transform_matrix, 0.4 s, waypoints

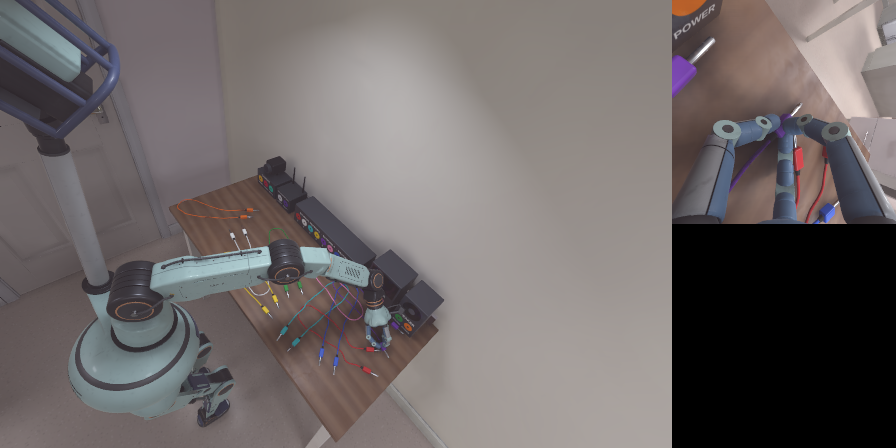R 539 -481 819, -16 -67 -73, -93 -14 33, 7, tips 0 -14 145, 6 4 142, -12 9 146. Base. Camera -31 -554 1889, 56 41 -72, 72 -67 18
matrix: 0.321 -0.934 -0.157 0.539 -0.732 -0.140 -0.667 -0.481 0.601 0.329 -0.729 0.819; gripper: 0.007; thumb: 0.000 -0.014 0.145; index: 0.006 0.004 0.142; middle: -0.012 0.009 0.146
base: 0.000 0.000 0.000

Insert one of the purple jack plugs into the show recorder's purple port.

matrix: 0.371 -0.922 -0.109 0.536 -0.715 -0.208 -0.667 -0.479 0.593 0.326 -0.737 0.829; gripper: 0.000; thumb: 0.000 -0.001 0.138; index: -0.003 -0.001 0.136; middle: 0.006 -0.005 0.134
